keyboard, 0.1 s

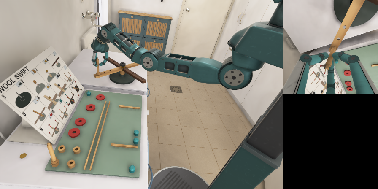R -212 459 911, -16 99 6, 60 15 -79, 15, tips 0 -16 151, 13 7 152, -14 8 152. Base. Camera 621, 7 58 81, 99 -12 0

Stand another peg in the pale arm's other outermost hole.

> z11
